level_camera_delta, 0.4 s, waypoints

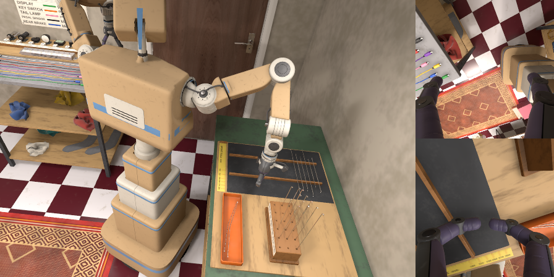R 315 959 786, -2 100 -4, -45 -5 -89, 10, tips 0 -14 130, 0 13 130. L -465 786 1531, 0 100 0, 89 0 -47, 126, tips 0 75 146, 0 -74 147. Base. Camera 1030, 6 68 73, 100 -9 0

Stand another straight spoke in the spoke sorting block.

R553501566496444501501t500500500i500500500 L500500500 B500500500
